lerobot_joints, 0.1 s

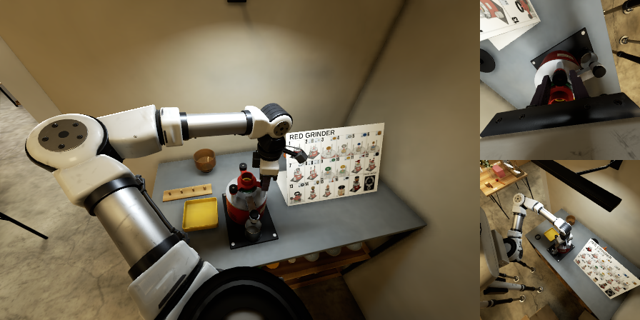R joints -59 113 83 127 67 82 -156, 607 -53 198, 0 0 -100, -100 2 0, 37. Torso joints 633. Base. Head 4 44. Camera 252 5 629, 72 5 -69, 6 -100 0
{"j1.pos": -59.2, "j2.pos": 112.5, "j3.pos": 82.5, "j4.pos": 126.7, "j5.pos": 67.5, "j6.pos": 82.3, "j7.pos": -156.4, "grip.pos": 34, "t1.pos": 633.1, "forward.pos": 0.0, "left.pos": 0.0, "turn_left.pos": 0.0, "pan.pos": 3.7, "tilt.pos": 43.6}

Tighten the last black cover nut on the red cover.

{"j1.pos": -59.2, "j2.pos": 112.3, "j3.pos": 82.4, "j4.pos": 126.7, "j5.pos": 67.6, "j6.pos": 82.5, "j7.pos": -155.0, "grip.pos": 20, "t1.pos": 633.1, "forward.pos": 0.1, "left.pos": 0.0, "turn_left.pos": 0.0, "pan.pos": 3.7, "tilt.pos": 43.6}
